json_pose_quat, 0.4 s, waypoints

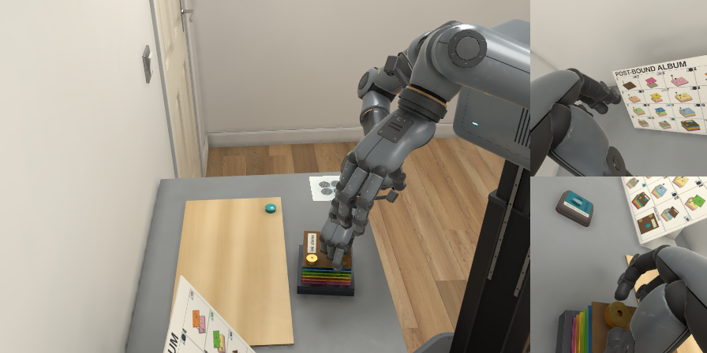R 399 -184 941, 0 0 -100, 94 33 0, 18, tips 16 22 107, 26 68 109, 6 44 64, -14 42 57. L 603 59 1368, 0 0 -100, -100 0 0, 96, tips 17 13 122, 29 -106 123, 6 -107 125, -18 -107 121. Base. Camera 1103 477 1858, -49 -66 -58, -79 61 -3
{"right": {"position": [0.399, -0.184, 0.941], "rotation": [0.001, -0.579, -0.816, -0.002], "gripper": 0.018, "thumb": [0.016, 0.022, 0.107], "index": [0.026, 0.068, 0.109], "middle": [0.006, 0.044, 0.064], "ring": [-0.014, 0.042, 0.057]}, "left": {"position": [0.603, 0.059, 1.368], "rotation": [0.000, -0.707, 0.707, 0.000], "gripper": 0.096, "thumb": [0.017, 0.013, 0.122], "index": [0.029, -0.106, 0.123], "middle": [0.006, -0.107, 0.125], "ring": [-0.018, -0.107, 0.121]}, "base": [0.000, 0.000, 0.000]}

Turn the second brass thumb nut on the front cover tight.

{"right": {"position": [0.402, -0.182, 0.940], "rotation": [0.007, -0.223, -0.975, -0.001], "gripper": 0.016, "thumb": [0.017, 0.024, 0.107], "middle": [0.006, 0.043, 0.073], "ring": [-0.013, 0.040, 0.066]}, "left": {"position": [0.604, 0.060, 1.367]}}
